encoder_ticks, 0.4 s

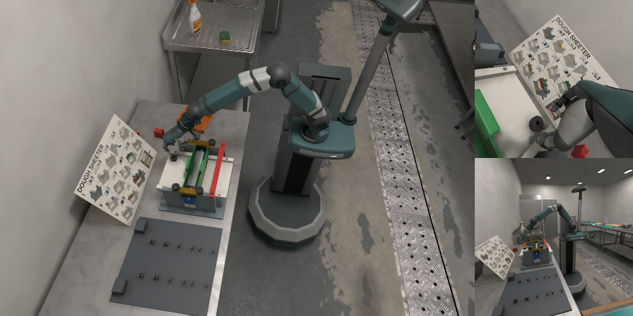R joints 72 34 86 23 -1, 272 -624 185, -1 0 -100, 32 -95 0, 29, tips 16 16 124, 15 77 125, 6 44 74. Torso joints 645. Base. Camera 1099 -242 1305, -59 -7 -80, -14 99 2
2873,2434,3028,2312,2033,29,16,16,124,15,77,125,6,44,74,645,0,0,2048

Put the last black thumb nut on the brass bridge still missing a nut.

2876,2489,3000,2281,2031,29,15,16,124,15,77,125,6,44,74,645,0,0,2048
